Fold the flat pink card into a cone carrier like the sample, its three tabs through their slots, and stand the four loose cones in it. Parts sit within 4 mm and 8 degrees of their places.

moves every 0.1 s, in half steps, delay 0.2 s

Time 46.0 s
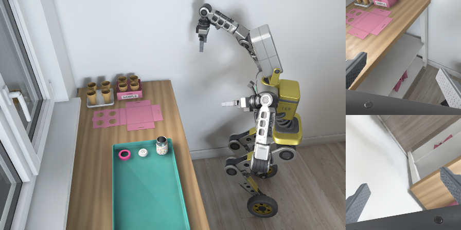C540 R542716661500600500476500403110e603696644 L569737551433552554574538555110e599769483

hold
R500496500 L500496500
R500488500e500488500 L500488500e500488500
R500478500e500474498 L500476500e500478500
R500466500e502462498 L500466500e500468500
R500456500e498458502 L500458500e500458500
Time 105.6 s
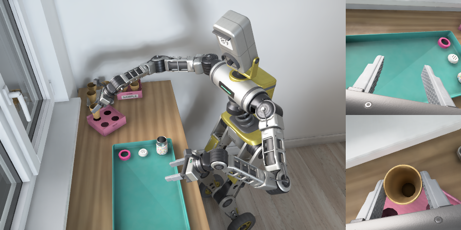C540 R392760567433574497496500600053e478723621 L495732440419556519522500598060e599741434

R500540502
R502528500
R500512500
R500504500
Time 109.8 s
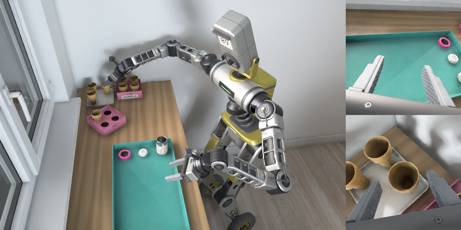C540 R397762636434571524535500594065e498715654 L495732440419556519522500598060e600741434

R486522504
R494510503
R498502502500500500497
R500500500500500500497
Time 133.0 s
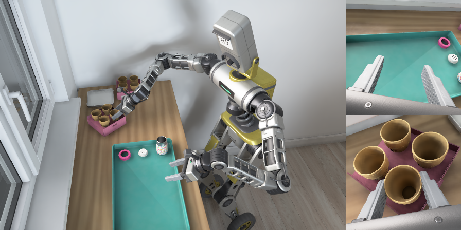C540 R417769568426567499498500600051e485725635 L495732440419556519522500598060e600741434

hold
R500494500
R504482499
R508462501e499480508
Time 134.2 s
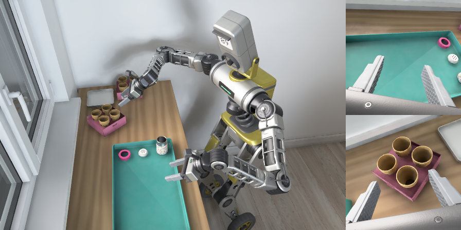C540 R432741568426567498498500600080e485716639 L495732440419556519522500598060e599741434

R510490500
hold
hold
hold
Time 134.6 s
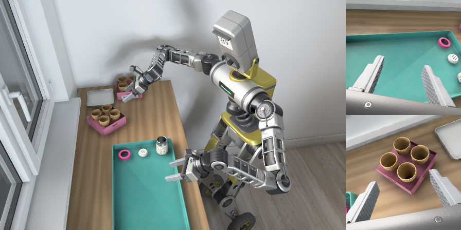C540 R436738568426567498498500600080e485715639 L495732440419556519522500598060e599741434

hold
hold
hold
hold
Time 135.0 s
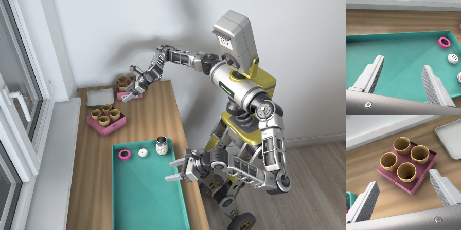C540 R435738568426567498498500600080e485715639 L495732440419556519522500598060e599741434

hold
hold
hold
hold
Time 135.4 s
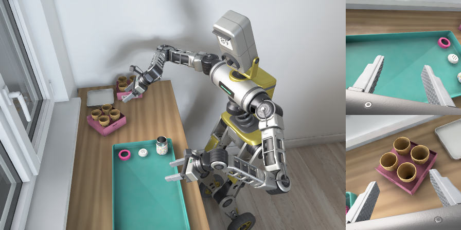C540 R435738568426567498498500600080e485715639 L495732440419556519522500598060e599741434

done
